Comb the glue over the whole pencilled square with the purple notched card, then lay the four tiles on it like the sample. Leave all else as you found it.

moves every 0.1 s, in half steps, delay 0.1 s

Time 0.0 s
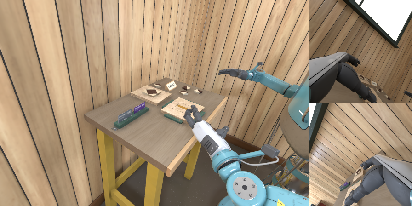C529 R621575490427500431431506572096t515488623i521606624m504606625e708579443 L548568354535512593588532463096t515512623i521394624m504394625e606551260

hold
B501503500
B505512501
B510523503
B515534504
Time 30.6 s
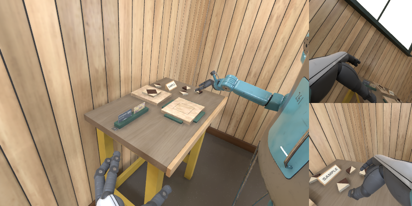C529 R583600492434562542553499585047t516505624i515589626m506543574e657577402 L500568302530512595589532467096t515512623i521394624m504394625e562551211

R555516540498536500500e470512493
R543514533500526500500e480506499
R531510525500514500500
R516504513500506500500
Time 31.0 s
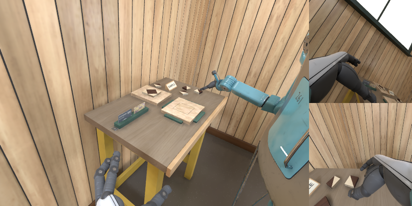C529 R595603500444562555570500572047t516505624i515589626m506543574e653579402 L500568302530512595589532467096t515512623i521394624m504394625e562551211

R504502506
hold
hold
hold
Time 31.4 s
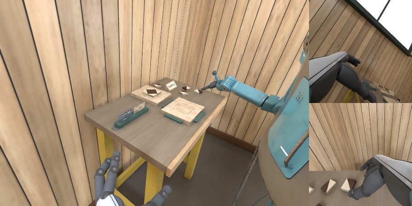C529 R596604501445562556571500570047t516505624i515589626m506543574e653579402 L500568302530512595589532467096t515512623i521394624m504394625e562551211

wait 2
R486516512t500503500i500498500
R475532527t500504500i500496500
R471540531t500504500
R473536529t500504500i500496500
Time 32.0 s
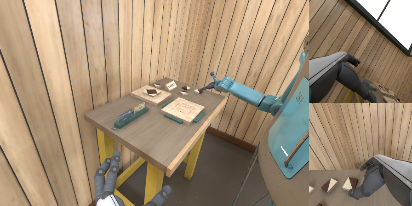C529 R592608505445562555571500570043t516507624i515586626m506543574e647579405 L500568302530512595589532467096t515512623i521394624m504394625e562551211

R477532523t500504500i500496500
R481526519i500496500
R488516510t500504500i500496500
Rt499503500i500495500
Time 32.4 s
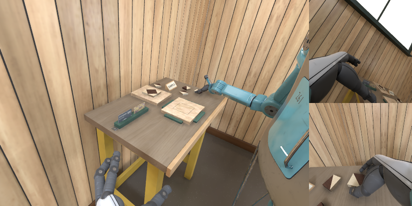C529 R588614509445562555571500571037t516511624i515582626m506543574e641579408 L500568302530512595589532467096t515512623i521394624m504394625e562551211

Rt500503500i500495500
Rt500503500i500495500
Rt500504500i500494500
Rt500504500i500494500
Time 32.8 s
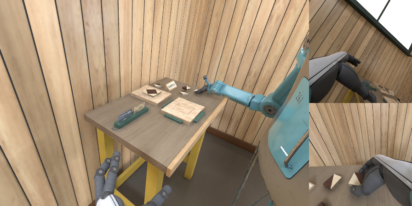C529 R588614510445562555571500570030t515515624i515576626m506543574e640579408 L500568302530512595589532467096t515512623i521394624m504394625e562551211

Rt500504500i500494500
Rt500501500i500498500
Rt500504499i500495499m500500499
Rt501509499i501492498m500500497
Rt500511498i501489497
Ri501490498m500500497
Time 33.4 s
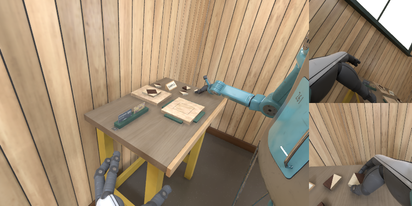C529 R588614510445562555571500570026t515517624i515571625m506544572e640579408 L500568302530512595589532467096t515512623i521394624m504394625e562551211

Rt501512498i501490498m500500497
R498490496m500500497
R494474490500498500500i501489498m500500497e514498500
R483464473500496500500e516502491
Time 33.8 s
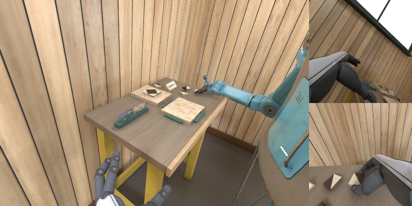C529 R587613509445562555571500571025t515518624i515571625m506544569e642579408 L500568303530512595589532467096t515512623i521394624m504394625e562551211

R466462447500494500500m500500497e509508476
R450470426500492500500e499514460
R443476418500494500500m500500497e491516454
R443482416500494500500e487514456
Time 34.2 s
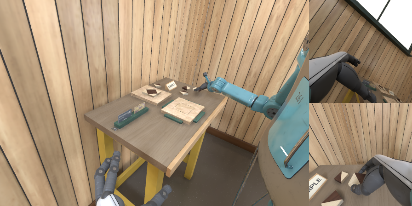C529 R579606497442562553568500574025t515518624i515572625m506544566e642582401 L500568302530512595589532467096t515512623i521394624m504394625e562551211

R443486416500494500500e495508472
R443490414500494500500t500511499m500501498e497504478
R443492414e496502488
R441494414500496500500e494502498
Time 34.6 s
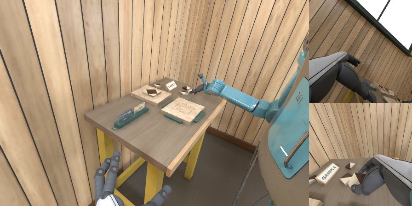C529 R567603479440562551565500576025t515518624i515571625m506544563e640583396 L500568302530512595589532467096t515512623i521394624m504394625e562551211

R441496416500494500500e488502498
R441498416500494500500e482502497
R443500414500494502500e478502497
R445504416500494500500e476500505
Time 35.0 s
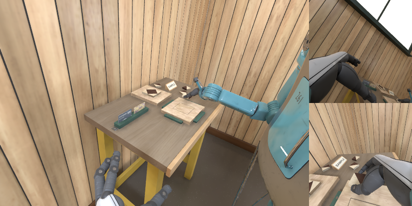C529 R555602460439562549562500578025t515518625i515571625m506545563e637583395 L500568302530512595589532467096t515512623i521394624m504394625e562551211

R447508422498494500500e472502501
R456512435498494500500e474500505
R469514455e482500507
R483508475
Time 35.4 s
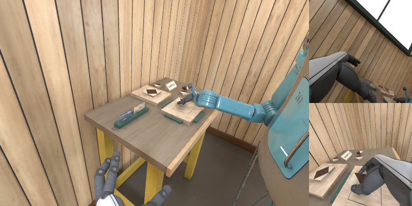C529 R545604445437562547559500580025t515518625i515571625m506545563e631583396 L500568302530512595589532467096t515512623i521394624m504394625e562551211

hold
hold
R500500500500498500500
hold
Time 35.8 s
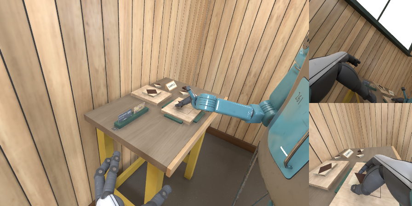C529 R544605443437562546559500581025t515518625i515571625m506545563e631583396 L500568302530512595589532467096t515512623i521394624m504394625e562551211

hold
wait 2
R500508504
R500516506
R502520504
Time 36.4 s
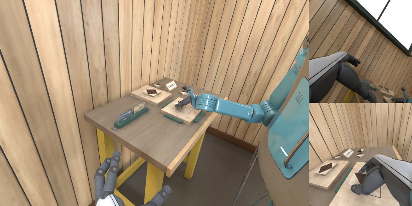C529 R544606443436562546559500581025t515518625i515571625m506545563e631583396 L500568302530512595589532467096t515512623i521394624m504394625e562551211

R500520502
R500516500
R500512500
R500508500
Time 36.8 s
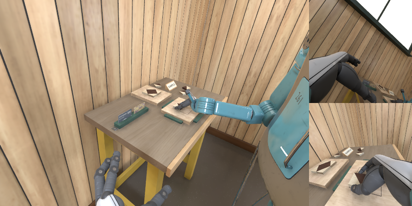C529 R544610444436562546559500581025t515518625i515571625m506545563e631584395 L500568302530512595589532467096t515512623i521394624m504394625e562551211

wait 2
R500500500t500506499i501495499
Rt499500500i500499500
Rt500499500i500501500
R500496500t500498500i500501500
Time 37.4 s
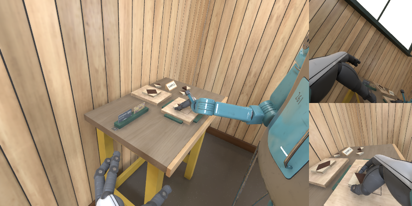C529 R544610444436562546559500581027t515517625i515573625m506545563e631584395 L500568302530512595589532467096t515512623i521394624m504394625e562551211

R500482500t500498500i500502500
R502468506500504500500t500497500i500503500
R513464526500516500500t500493500i500509500m500499504e486496508
R524466547500526500500t500488500i500514500m500498507e480496513
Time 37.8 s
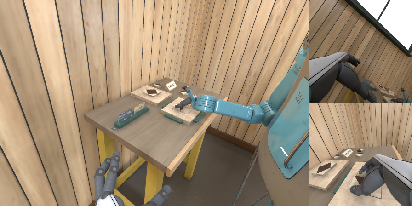C529 R545605446439562549562500578033t515513625i515577625m506544563e630583396 L500568302530512595589532467096t515512623i521394624m504394625e562551211

R532474569500528500500t500491500i500512500m500499509e485494520
R541484581500526500500e493494524
R543492587502524500500m500501505e497492528
R543496587502524500500i500501500e497492530
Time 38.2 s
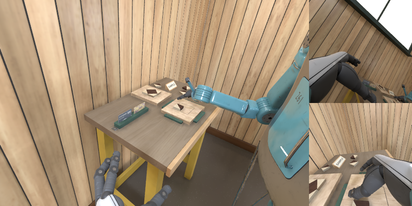C529 R553601462449562560576500565047t515504625i515588626m506543572e628582401 L500568302530512595589532467096t515512623i521394624m504394625e562551211

R541500587500522500500e493490532
R539504585500522500500e489488532
R535508581500524500500
R530510573502524500500
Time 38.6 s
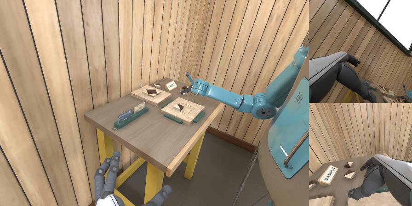C529 R561601478458562566585500553048t515504625i515589626m506544574e627580406 L500568302530512595589532467096t515512623i521394624m504394625e562551211

R522510555500516500500
R511510536500510500500
R505506518
hold
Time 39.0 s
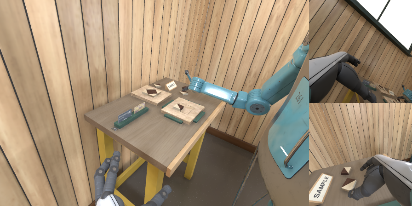C529 R565604489466562571590500543048t515504625i515589626m506544574e622578410 L500568302530512595589532467096t515512623i521394624m504394625e562551211

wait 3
R500500500
hold
hold
R493516516t500504500i500496500
R483534533
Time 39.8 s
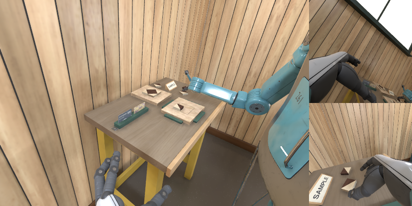C529 R565605490466562571590500543047t515505625i515588626m506544574e621578411 L500568302530512595589532467096t515512623i521394624m504394625e562551211

R479540539i500496500
R483536537t500503500i500496500
R487530530t500503500i500496500
R489524524t500503500i500496500
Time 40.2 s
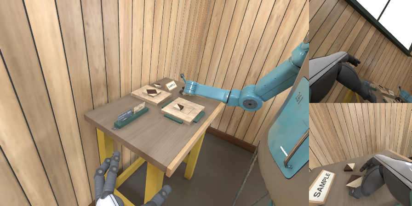C529 R561613498466561571590500543040t515509625i515583626m506544574e614574414 L500568302530512595589532467096t515512623i521394624m504394625e562551211

R492514512t500503500i500495500
R498506504t500503500i500495500
Rt500503500i500495500
Rt500504500i500494500
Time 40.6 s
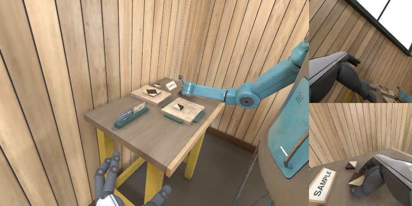C529 R560614500466562571590500544033t515512625i515577626m506544574e612573415 L500568302530512595589532467096t515512623i521394624m504394625e562551211

Rt500504500i500494500
Rt500504500i500494500
Rt500504500i500494500
Rt500501500i500498500
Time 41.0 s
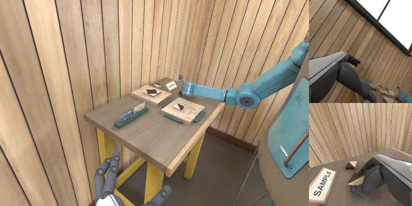C529 R560614500466562571590500544027t515515625i515571626m506544574e612573415 L500568302530512595589532467096t515512623i521394624m504394625e562551211

Rt501505499i501495499
Rt501509499i501491498m500500497
Rt501511498i501489497
Rm500500497
Rt500512499i501489498m500500497
R500492500500496500500m500500497
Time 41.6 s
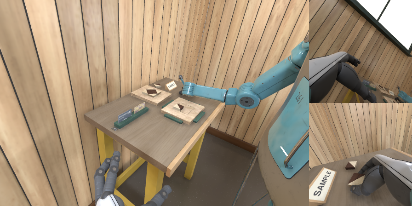C529 R560614500466562571590500544026t515516624i515570625m506544570e612573415 L500568302530512595589532467096t515512623i521394624m504394625e562551211

R500480498500490500500m500500497
R502476498500482500500
R504480494500472500500m500500497e562510508
R506484490500464500500
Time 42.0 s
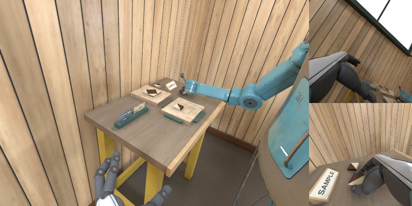C529 R560610499457562566584500555026t515517625i515570626m507544567e620575416 L500568302530512595589532467096t515512623i521394624m504394625e562551211

R504486486500462500500
R503486482500462500500i502488497m500500497
R503486478500462500500
R503488476500462500500
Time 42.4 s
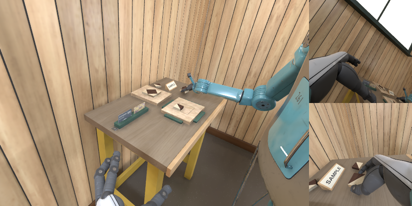C529 R560607495441562551566500576026t515516625i515570625m507544564e636575417 L500568302530512595589532467096t515512623i521394624m504394625e562551211

R501490474500462500500e571482516
R501490470500462500500e569476520
R501490468500462500500e567472520
R501490466500462502500e561468518
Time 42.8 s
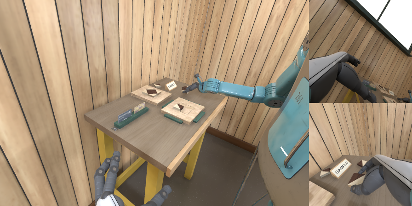C529 R560605488429562533542500591026t515516625i515570625m507544563e650571420 L500568302530512595589532467096t515512623i521394624m504394625e562551211

R501490464500462502500
R501492464500462500500
R501494464500462500500
R499494462500462500500
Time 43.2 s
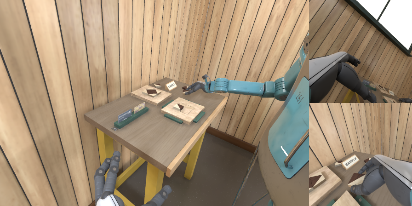C529 R560603479422561513516500599026t515516625i515570625m507544563e661563425 L500568302530512595589532467096t515512623i521394624m504394625e562551211

R499494460500462500500
R499496460500462500500
R499496460500462500500
R499498460498462500500
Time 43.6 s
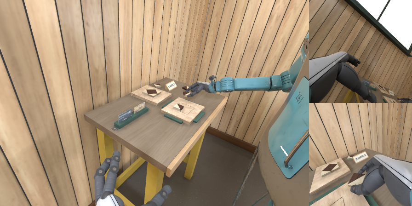C529 R559602470422562491488500599026t515516625i515570625m507544563e667555430 L500568302530512595589532467096t515512623i521394624m504394625e562551211

R499498462498462500500
R499500464500462500500t502512498i501489498m500501500
R497500464500462500500
R497500466500462500500
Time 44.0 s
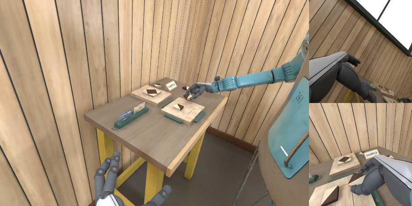C529 R559602461427561469461500592026t515517625i515570626m507545563e668545437 L500568302530512595589532467096t515512623i521394624m504394625e562551211

R497500468500462500500
R497502468500462500500
R497504472500462500500
R497506474500462500500
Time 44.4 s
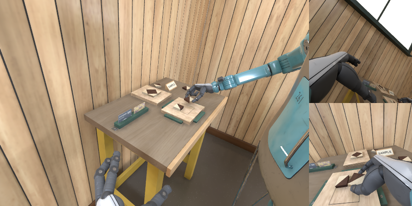C529 R559603453438561451437500578026t516517625i515570626m507545563e663537443 L500568302530512595589532467096t515512623i521394624m504394625e562551211

R495504478500462500500
R497506480500466498500
R499510482500474498500
R499510484500486500500
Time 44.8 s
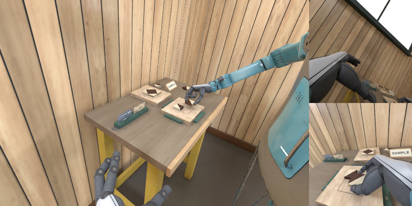C529 R559604449451562438422500562026t516517625i515570626m507545563e657533447 L500568303530512595589532467096t515512623i521394624m504394625e562551211

R500504492500494500500
hold
hold
hold
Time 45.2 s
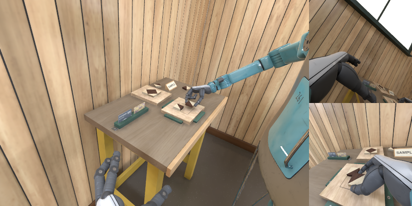C529 R559605447454562436419500559026t516517625i515570626m507545563e656534448 L500568302530512595589532467096t515512623i521394624m504394625e562551211

hold
Rt499511498
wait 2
R498508502
R496516502500498500500
